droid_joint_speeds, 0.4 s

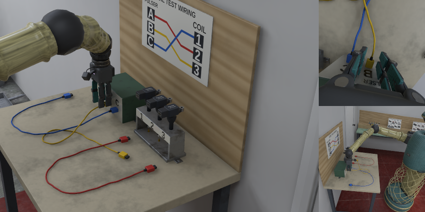R joints 104 19 46 66 -58 -62 55, 942 -146 70, 0 1 -100, 37 93 1, 36. Torso joints 679. Camera -254 -1248 961, 71 50 -49, 58 -81 2

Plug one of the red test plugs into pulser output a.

[0.48, 0.38, -0.39, 0.91, -0.65, 0.77, 0.66, 0.68, -0.003]
